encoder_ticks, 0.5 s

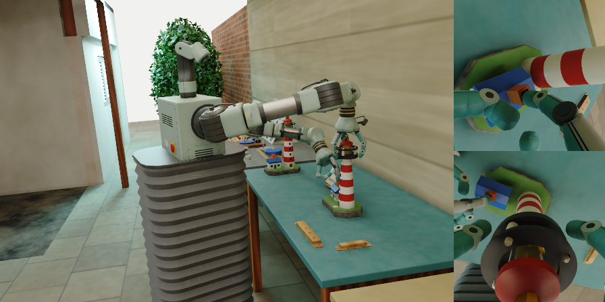R joints 104 32 -106 76 -108 102 -51, 589 -223 255, 0 0 -100, -49 -87 0, 89, tips 0 -53 146, 45 26 147, -46 26 147. L joints 73 -1 -83 34 -78 71 -96, 618 -130 120, -6 -75 -66, -5 -66 75, 9, tips 0 0 147, 16 -10 108, -16 -9 109. Torso joints 415. Base. Camera -413 -1356 643, 38 89 -23, 91 -41 -7
3234,2410,837,2910,824,3206,1471,89,0,-53,146,45,26,147,-46,26,147,2874,2039,1108,2439,1165,2851,954,9,0,0,147,16,-10,108,-16,-9,109,415,0,0,2048

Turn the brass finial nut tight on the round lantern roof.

3256,2406,834,2898,832,3228,1453,101,0,-59,146,51,30,147,-50,29,147,2868,2031,1103,2423,1160,2852,946,16,-1,-10,141,16,-10,108,-16,-9,109,415,0,0,2048
